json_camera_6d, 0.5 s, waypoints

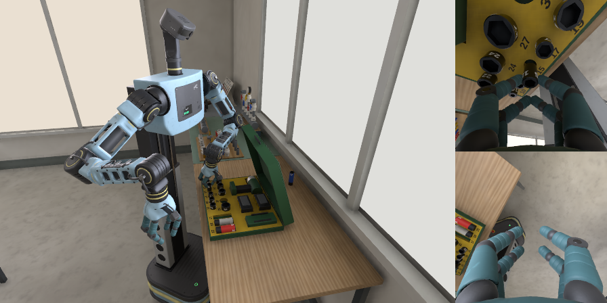R -191 243 736, 1 89 45, -70 33 -63, 24, tips 18 -20 131, 19 21 131, -19 20 131, -19 -20 131. L -108 164 1311, -19 74 64, -76 30 -57, 18, tips 18 16 131, 19 -19 131, -19 -6 127, -19 6 128. Base. Camera 812, -1 -89 -45
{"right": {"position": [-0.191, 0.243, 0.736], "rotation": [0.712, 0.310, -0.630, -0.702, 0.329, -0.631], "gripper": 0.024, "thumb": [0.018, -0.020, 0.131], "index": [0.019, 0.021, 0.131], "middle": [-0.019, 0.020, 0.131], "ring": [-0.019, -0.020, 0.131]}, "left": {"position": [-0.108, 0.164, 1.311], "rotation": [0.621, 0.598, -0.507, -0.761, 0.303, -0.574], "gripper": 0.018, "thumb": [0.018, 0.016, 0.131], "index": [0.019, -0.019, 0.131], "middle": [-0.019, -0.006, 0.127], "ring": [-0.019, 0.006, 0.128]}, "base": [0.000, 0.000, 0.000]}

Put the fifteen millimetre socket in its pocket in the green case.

{"right": {"position": [-0.191, 0.243, 0.736], "rotation": [0.712, 0.310, -0.630, -0.702, 0.328, -0.632], "gripper": 0.024, "thumb": [0.018, -0.020, 0.131], "index": [0.019, 0.021, 0.131], "middle": [-0.019, 0.020, 0.131], "ring": [-0.019, -0.020, 0.131]}, "left": {"position": [-0.107, 0.169, 1.313], "rotation": [0.622, 0.600, -0.503, -0.759, 0.306, -0.574], "gripper": 0.003, "thumb": [0.018, 0.003, 0.126], "index": [0.019, 0.002, 0.123], "middle": [-0.019, 0.002, 0.124], "ring": [-0.019, -0.001, 0.124]}, "base": [0.000, 0.000, 0.000]}
